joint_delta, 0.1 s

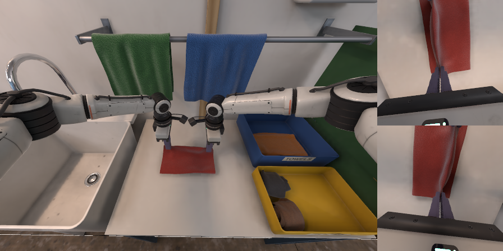R joints 93 19 -115 81 96 -67 -28, 506 -98 842, 1 -1 -100, 100 -2 1, 5. L joints 87 20 -106 77 91 -72 -34, 521 100 842, 1 0 -100, -100 2 -1, 5. Torso joints 387. Base. Head 0 45. Camera 151 0 1358, 71 0 -71, 0 -100 0

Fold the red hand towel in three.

R484483491459511510475499 L482486498463496511481501 B500500500 E501500
